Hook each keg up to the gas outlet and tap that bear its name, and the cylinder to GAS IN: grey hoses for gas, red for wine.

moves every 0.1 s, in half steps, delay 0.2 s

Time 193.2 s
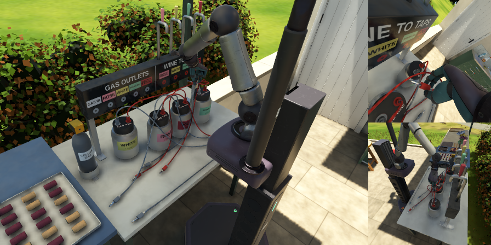C539 R527669550503600495561502579010t514534624i524559626m506559625r490543556l478542551e540563464

R448522536496540524500
R448526538496534520500
R454528538496526514500
R470522528498516508500
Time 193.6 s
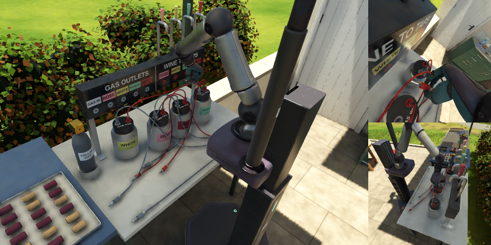C539 R520671554492600494573510567010t514534624i524559626m506559625r490543556l478542551e535567469

hold
R496504504
R502500500500500502500
hold
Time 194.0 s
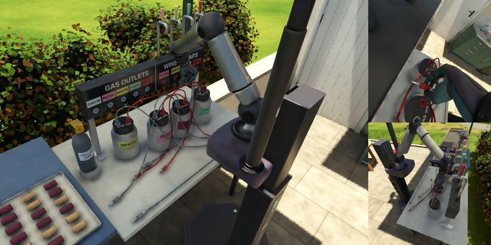C539 R513675559485599494580515558010t514534624i524559626m506559625r490543556l478542551e530572475

hold
R496498506
R488496514
R484496520500502498500
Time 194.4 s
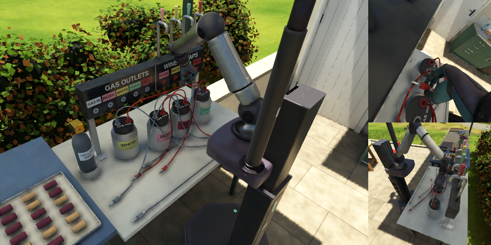C539 R513675559485599494580516558010t514534624i524559626m506559625r490543556l478542551e531572475

R482498522
R484498520
R486498516
R488498514
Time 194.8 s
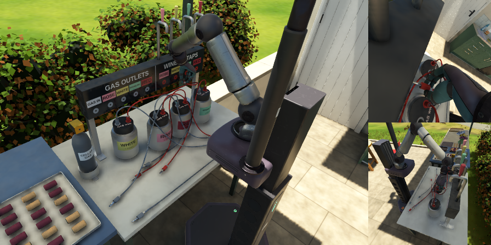C539 R511675562485599494580516557010t514534624i524559626m506559625r490543556l478542551e529574477

R490500512
R494500510
hold
hold
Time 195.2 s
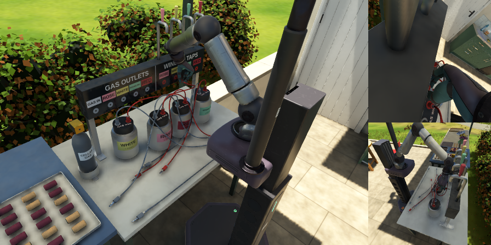C539 R508675564486599494581515557010t514534624i524559626m506559625r490543556l478542551e527576479

R502498500
hold
hold
R502498500
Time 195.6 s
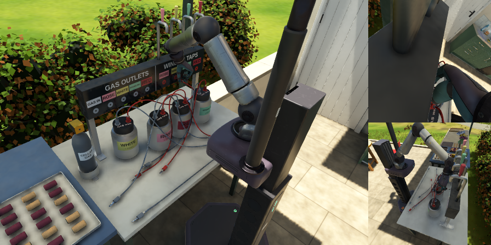C539 R508675565486599494581515557010t514534624i524559626m506559625r490543556l478542551e527577479

R500498502
R496498506500500502500
R494496510502500502500
R490496512504500504500
R486496514504500504500
R482496514506498508500
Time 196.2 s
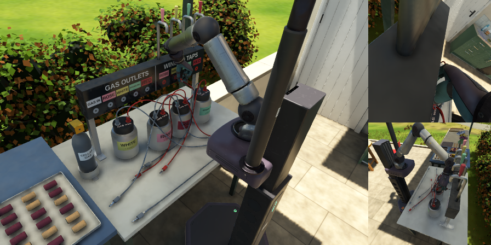C539 R507675566485599494580516557010t514534624i524559626m506559625r490543556l478542551e527577480

R478496516508498510500
R478496516508500510500
R478494516508500508500
R476494518
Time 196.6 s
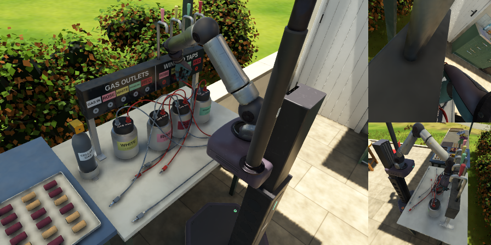C539 R505675568483598496580516558010t513534624i524559626m505559625r490543556l478542551e526578481

R474494520506500506500
hold
hold
R486496508
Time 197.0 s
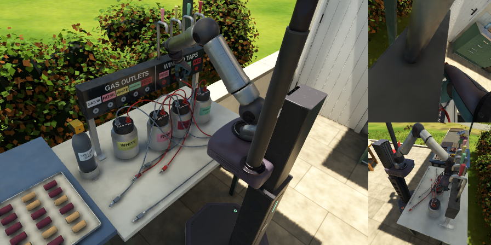C539 R503675569480598499580517557010t511535624i524560626m505559625r490543556l478542551e526579481

R488496506
hold
hold
R498496498
